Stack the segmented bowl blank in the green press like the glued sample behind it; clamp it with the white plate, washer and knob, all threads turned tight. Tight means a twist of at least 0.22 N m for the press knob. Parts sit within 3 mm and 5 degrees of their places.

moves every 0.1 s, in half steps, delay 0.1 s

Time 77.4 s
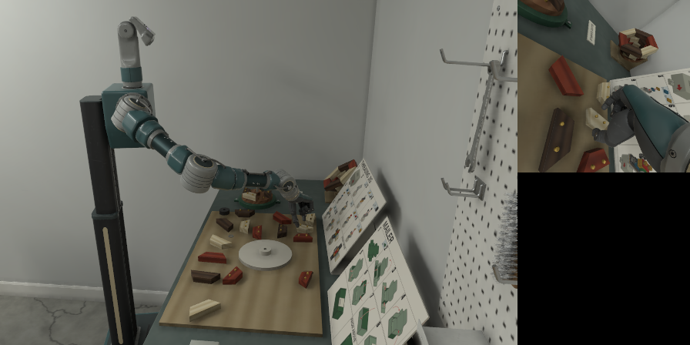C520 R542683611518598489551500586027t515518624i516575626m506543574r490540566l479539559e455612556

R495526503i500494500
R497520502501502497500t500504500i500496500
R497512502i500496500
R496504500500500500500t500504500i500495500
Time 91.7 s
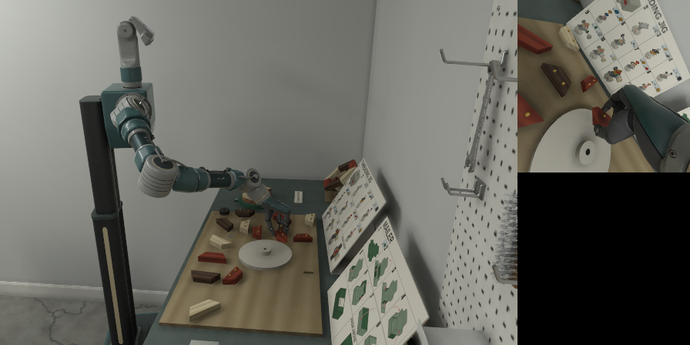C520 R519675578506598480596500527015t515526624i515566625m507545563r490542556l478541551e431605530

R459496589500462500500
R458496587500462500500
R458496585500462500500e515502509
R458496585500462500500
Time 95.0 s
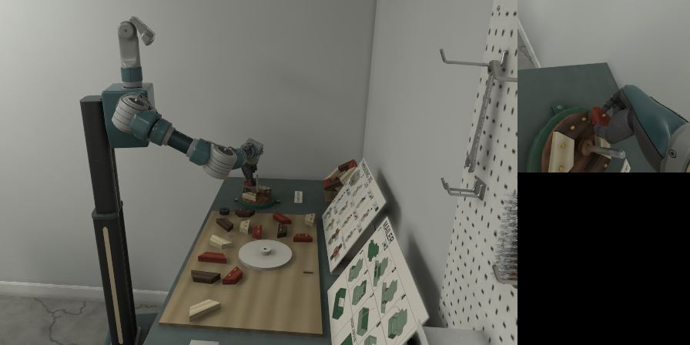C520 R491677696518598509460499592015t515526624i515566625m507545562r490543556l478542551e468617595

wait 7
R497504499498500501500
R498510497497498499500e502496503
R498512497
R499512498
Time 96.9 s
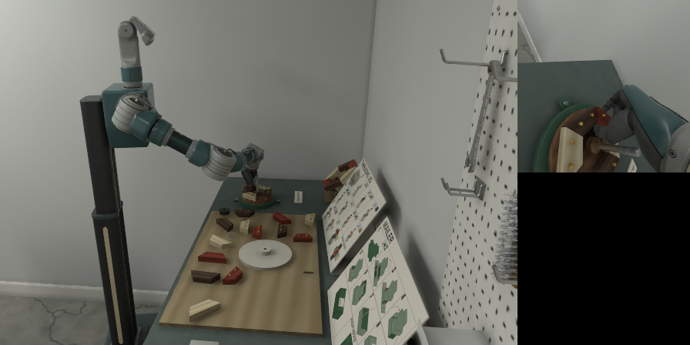C520 R492682694518598508459500591015t515526624i515566625m507545562r490543556l478542551e467618595

R498508501
R498504501
hold
hold
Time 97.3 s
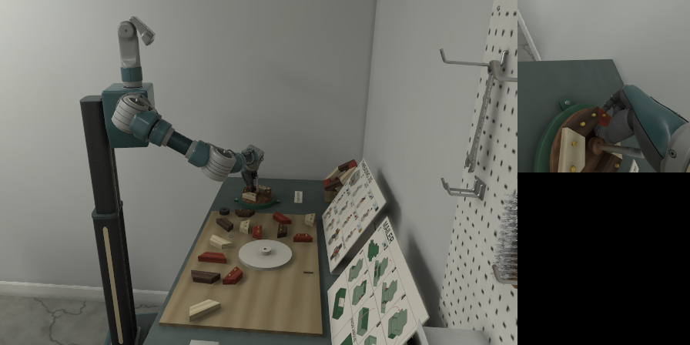C520 R492684694518598508459500591015t514526624i515566625m507545562r490543556l478542551e467619596

Rt500507498i501493498
Rt500499500i500499500
Ri500501500
Rt500498500i500501500
Rt500498500i500502500
Rt500497500i500502500
Rt500495500i500507500m500499504r500499502l501498502
Rt501496500i500506500m500499506r500498506l500499502
R497500502m499500507r500499505l501498506
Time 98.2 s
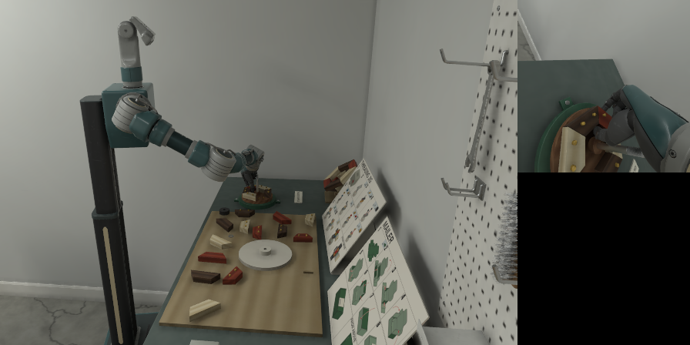C520 R492684694518598508460500591023t514521624i515573625m507544565r490542557l478541552e467619596

Rm499500506l500500504
R496492500m500500505r500500502l500499502
R491478501500502500500m500499504r500500502l500500502
R488460491m500500502r500500502
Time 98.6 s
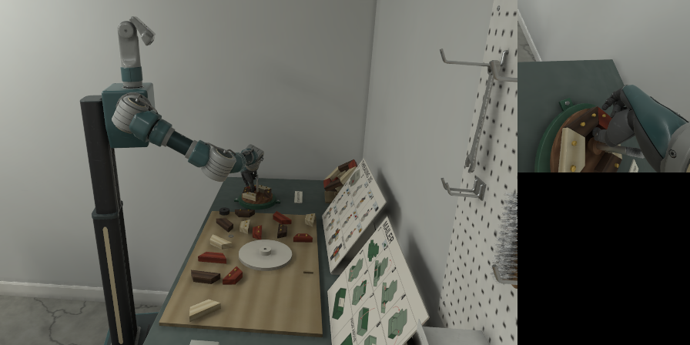C520 R491683694518598508460500591026t515519624i515575625m506544572r490541562l478540556e467619595

R488444477501504497500m500500501r500500502
R495438454501506497500m500500501r500500502l501500502
R503444430501510497500e502466423
R519460413502512496500r500499501e492470415
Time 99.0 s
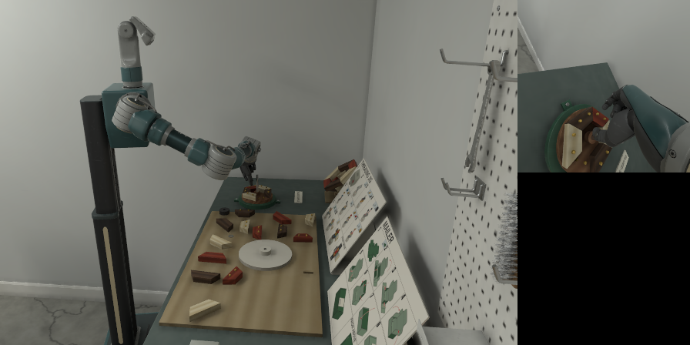C520 R490671687520598508463500593025t515519624i515575625m506543574r490541565l479540559e468614587

R530478408502512496500r500499501
R540494409501510497500l500499500
R546504410500510496500
R549510413500510496500
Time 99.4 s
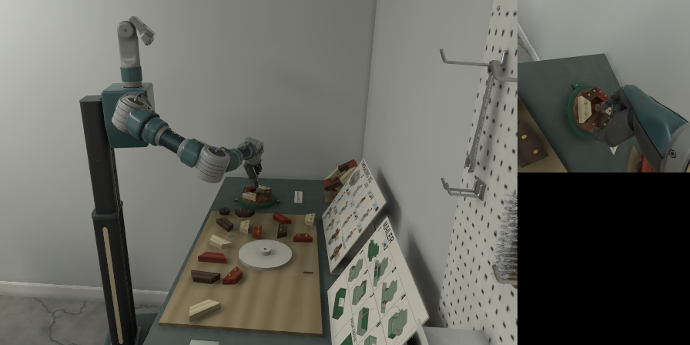C520 R498667666524597508472500596025t515519624i515575625m506543574r490540566l479539559e464610569

R549510413501512494500
R548512414501512494500e474490450
R549512413500512496500
R549512413500512496500
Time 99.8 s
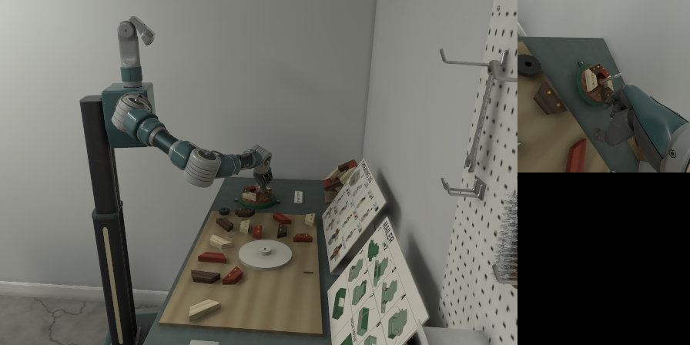C520 R509670647528596506480500598025t515519624i515575625m506543574r490540566l479539559e458608557

R549512413501512494500
R549512413500512493500
R549512413499512494500
R549512413500512496500
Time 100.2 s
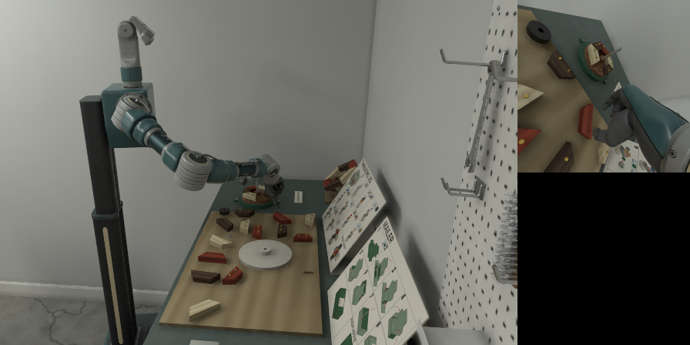C520 R520672627533594504489500599025t515519624i515575625m506543574r490540566l479539559e452608549

R549512413500512496500e489498486
R548514414500510496500e492498491
R549512413500508496500
R545518420498508497500
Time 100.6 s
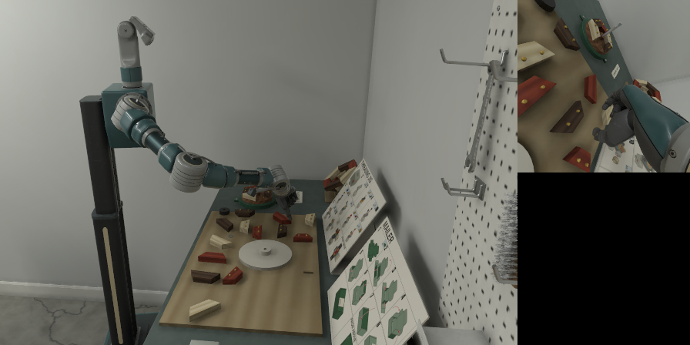C520 R531675607535593502497500600025t515519624i515575625m506543574r490540566l479539559e449608546

R538526432498506497500
R526530451499504498500
R514530473
R504522491499502498500
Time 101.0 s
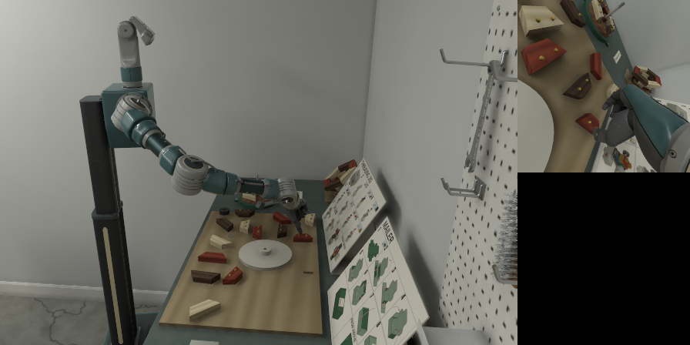C520 R539681593537593500501500600025t515519624i515575625m506543574r490540566l479539559e450611548

R499510498
hold
hold
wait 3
R498496504
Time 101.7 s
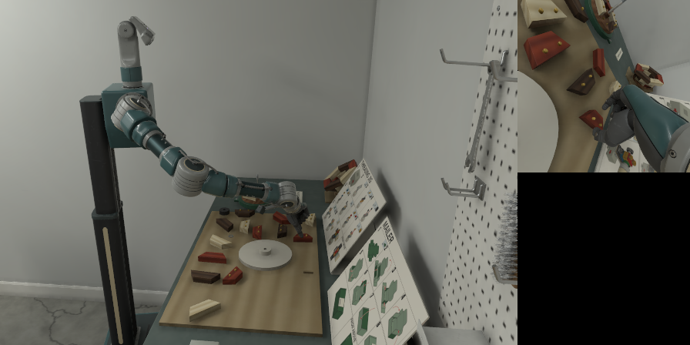C520 R540683592537593499501500600025t515519624i515575625m506543574r490540566l479539559e450612549

hold
hold
hold
R495510503t500504500i500496500
R495522503
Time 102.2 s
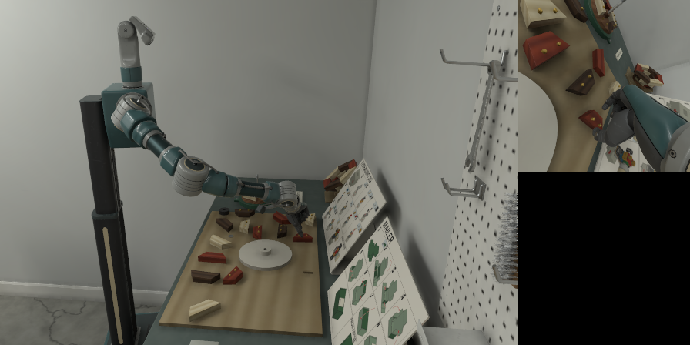C520 R540683593537593499501500600025t515519624i515575625m506543574r490540566l479539559e450612549

R495524503i500496500
R497520502t500503500i500496500
R497512499t500503500i500496500
R497504502i500496500
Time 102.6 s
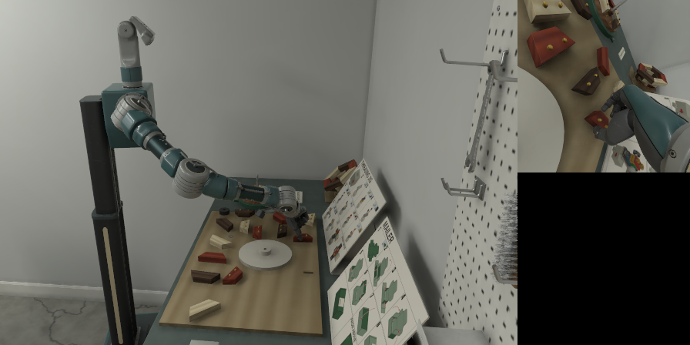C520 R539688593537593499501500600019t515523624i515571625m506543574r490540566l479539559e450615551

R497500502t500503500i500495500
Rt500503500
Rt500501500i500498500
Rt501507499i501492498m500500498r500500499l500501499
R498496501t501513497i502487496m500500497r500500497l501500497
R498484501t501515496i502485495m500500497l501501497
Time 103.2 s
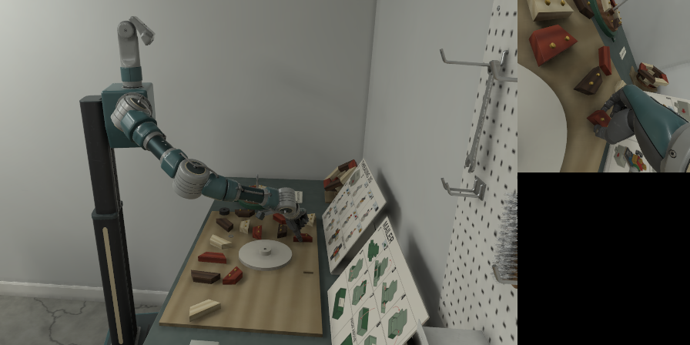C520 R539689593537593499501500600015t515525624i515567626m506543574r490540566l479539559e450615551

R496468505t501516496i502485496m500500497r500500497e505482490
R490452518500496500500m500500497r500500497l501500498
R482446532500494500500m500500497l500500498
R471456556500490500500m500500497r500500497l500500498
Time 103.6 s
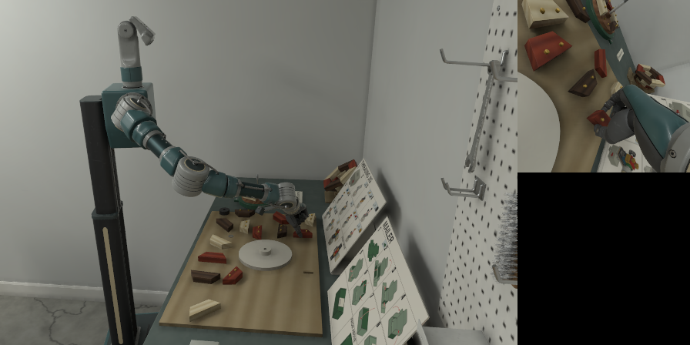C520 R539683594537593500500500600014t515526624i515566625m506543570r490540562l479540556e450612548

R461470578500488500500
R457482590502486499500m500500497r500501497l500501498
R455490591502484499500e511498510
R454494590500482500500m500500497r500501498l500501498
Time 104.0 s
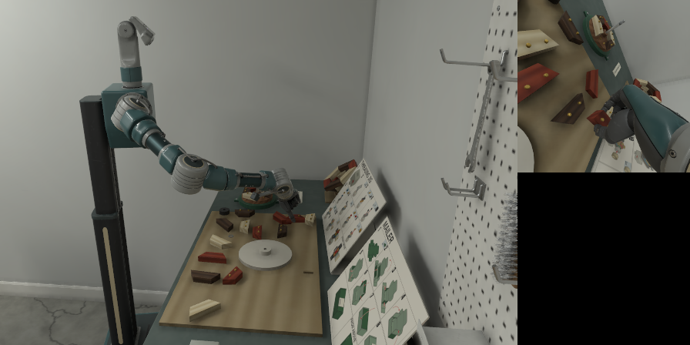C520 R532676609538593503492500600014t515526624i515566625m507543566r490540559l479540554e450610547

R454492590500482500500
R454494590500482500500
R454494590502482499500m500501499r499501499l500501499
R454492590502484499500
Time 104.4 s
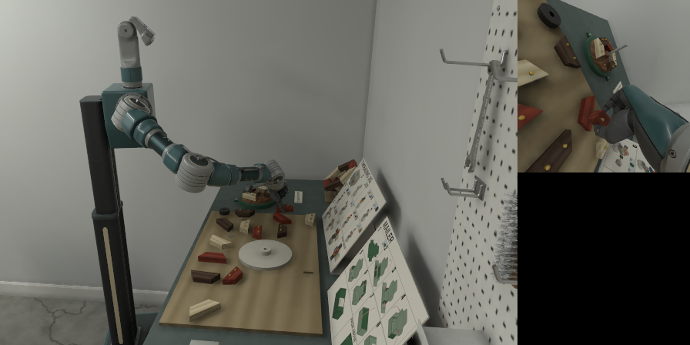C520 R523675629537593508479500598014t515526624i515566625m507543564r490541557l478541552e453610551

R454494590500484500500e525502536
R455494591500484500500m500501500r500502499
R455492591500484500500
R455496587500488500500
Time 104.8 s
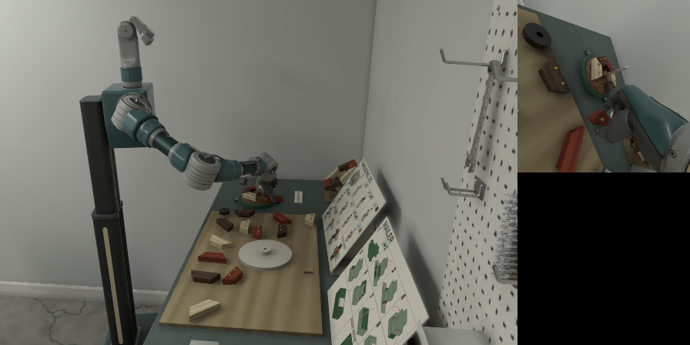C520 R514674649536592513467500594014t515526624i515566625m507545563r490542556l478542551e458611559

R460498579502490499500
R465502569502492499500
R471506556
R478510540500498500500e510504527
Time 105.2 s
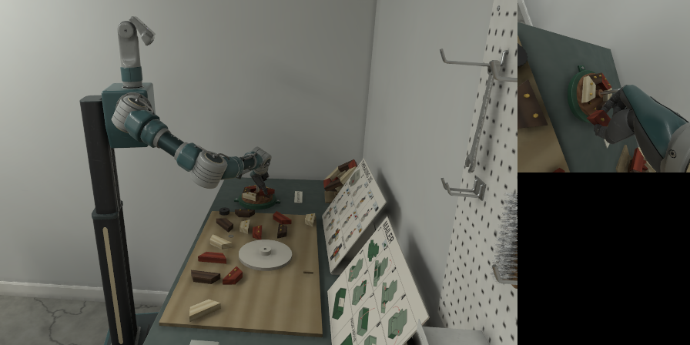C520 R505674666535592516459499591014t515526624i515566625m507545563r490543556l478542551e462614568

R485512528500498500500
R491508515
hold
hold
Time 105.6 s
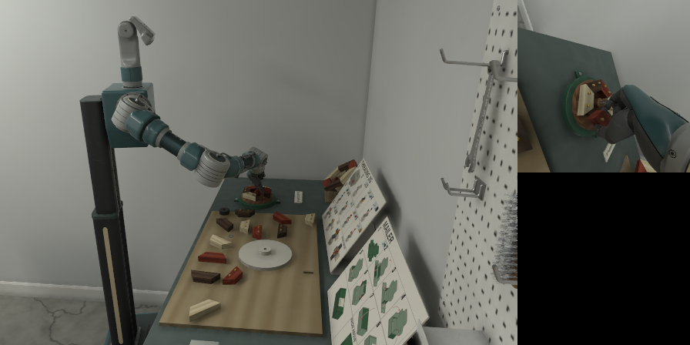C520 R502676672535592517458499591014t515526624i515566625m507545563r490543556l478542551e463615573

R498498501
hold
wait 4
R497504502497500499500
R496510505
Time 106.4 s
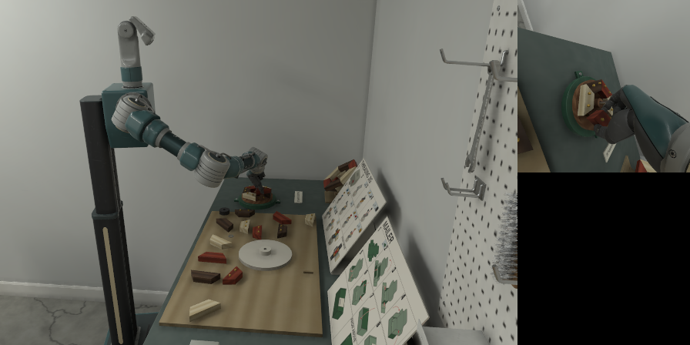C520 R502676672535592517458499591014t515526624i515566625m507545563r490543556l478542551e463615572

R496514505
R496516505499500498500
R496516505
R494512506
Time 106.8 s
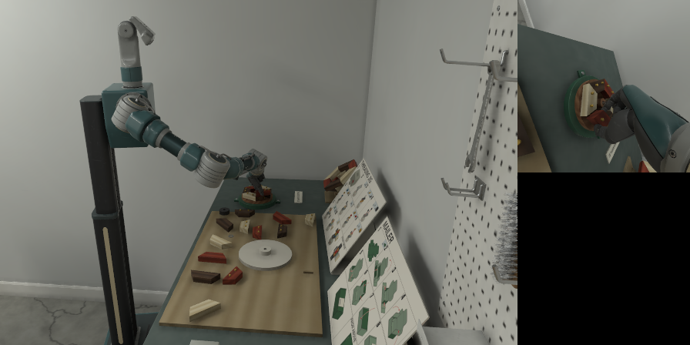C520 R502679673535592515458501591014t515526624i515566625m507545563r490543556l478542551e463616574

R495508503
R497506502
R498506501
R498506501
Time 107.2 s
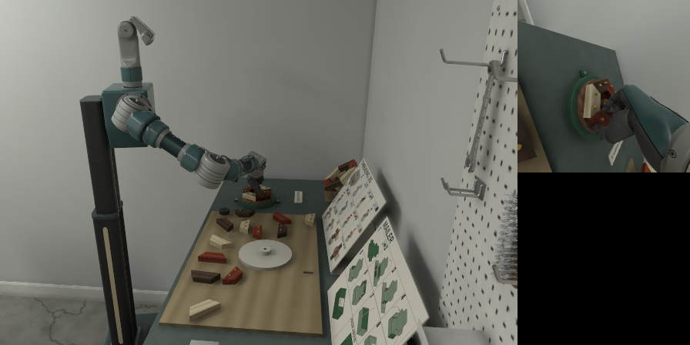C520 R502682673535592515458501591014t515526624i515566625m507545563r490543556l478542551e463617574

R498508501
R497508502
R497508502
R498504501
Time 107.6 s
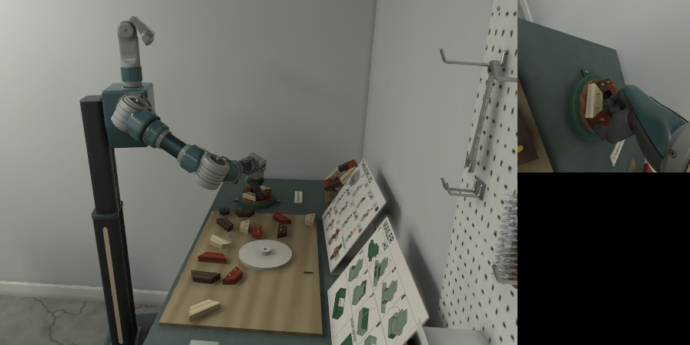C520 R502683673535592515458501591014t515526624i515566625m507545563r490543556l478542551e462618575

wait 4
R498502501
hold
R497502499
hold
hold
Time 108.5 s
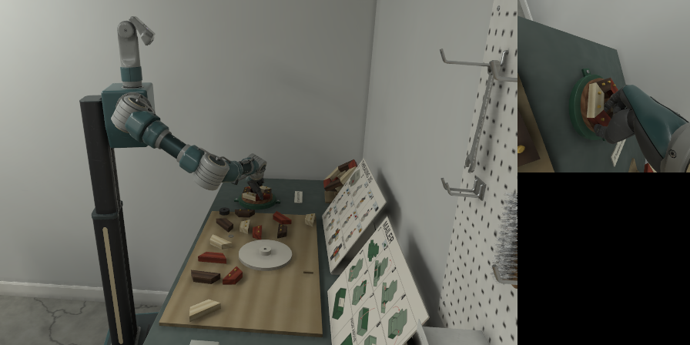C520 R502684673535592516458501591015t515526624i515567625m507545563r490543556l478542551e462618575

Rt501512497i502488497
Rt501504499i501496499
Rt500499500i500501500
R498502501t500499500i500501500
Rt500498500i500501500
Rt500497500i500501500
Rt500494500i500506500m500499502r500499501l500499501
Rt500492500i500510499m500499505r500499502
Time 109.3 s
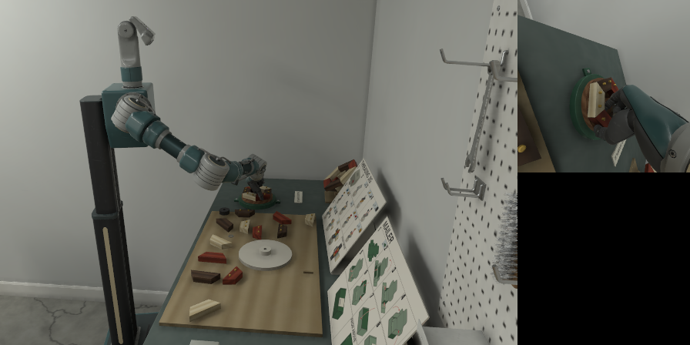C520 R502684673535592515458501591018t514524624i515569626m507545563r490543556l478542551e462619575

Ri500507500m500498507r500498506l501498505
Rm500499507r500499504l501499503
R497496502m500500506r500499506l501499506
R493486497t501500500r500499505
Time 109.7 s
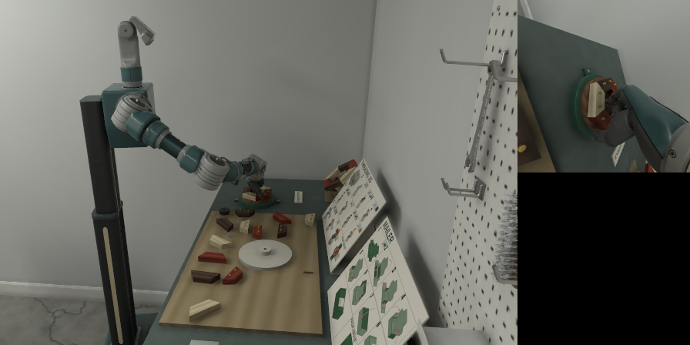C520 R502684673535592515458501591028t514517624i515577625m507543570r490541561l478540555e462619575

R490474492500502500500r500498503l500499504
R486460485500506500500r500500502
R483452480500512500500r500500501
R481460474500522500500
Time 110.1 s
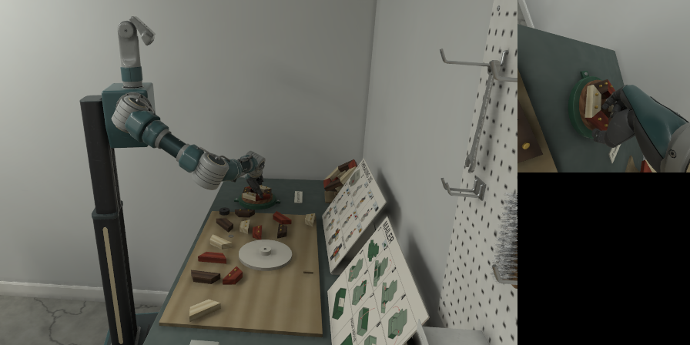C520 R500679671536592515460501592029t515517624i515577626m507544574r490540565l478539559e462616571

R477478467501530502500
R469494451501532502500m500500501e472494444
R463504436501532502500
R460512431501532502500
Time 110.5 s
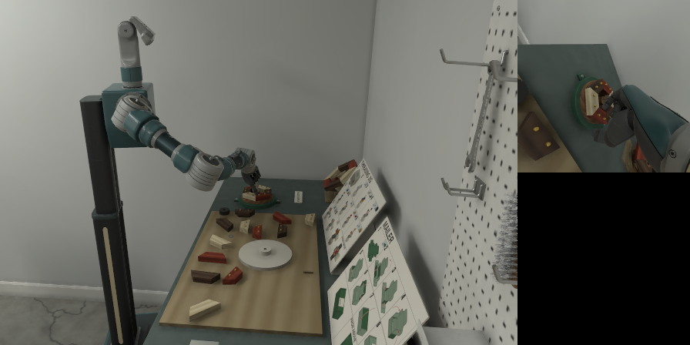C520 R496674663538592508479500598029t515517624i515577626m507544574r490540566l478539560e458614561

R461520433501532502500
R466528441500526500500
R474534455498518501500
R484534475498510501500
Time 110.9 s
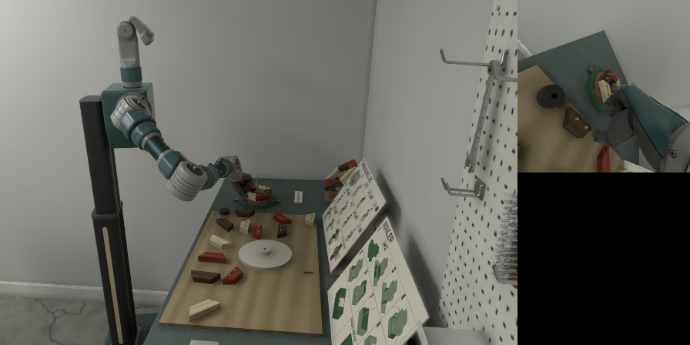C520 R487678647538593500501500600029t515517624i515577626m507544575r490540566l478539560e446617548

R491530489500504500500
R496518498
R497506499
hold
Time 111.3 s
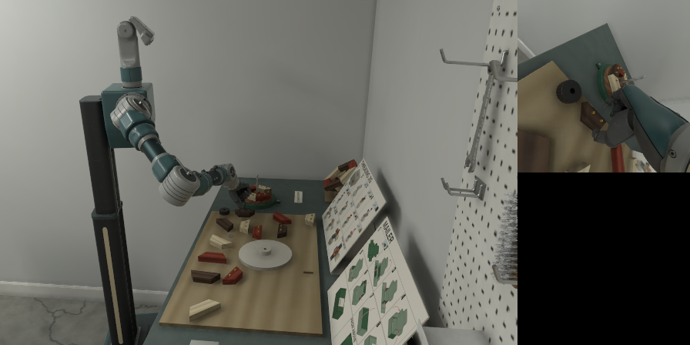C520 R485684644537593498506500600029t515517624i515577626m507544575r490540566l478539560e442619546

hold
R497510502t500502500i500497500
R496522500t500505500i500494500
R496526500
R497520502t500504500i500494500
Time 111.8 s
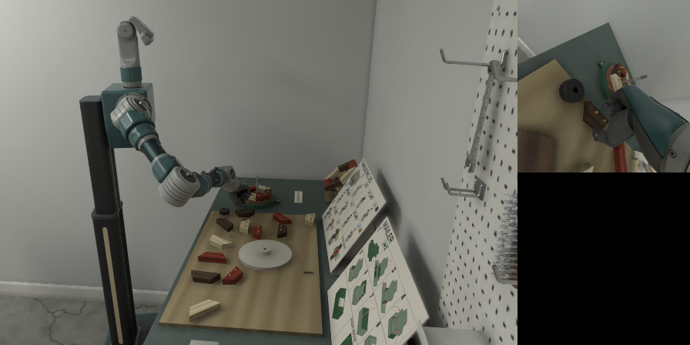C520 R485686643537593498506500600026t515518624i515575626m507544575r490540566l478539560e442620546

R497512502t500503500i500494500
R497506502t500503500i500494500
R498502501t500503500i500496500
Rt500504499i501494498m500500499
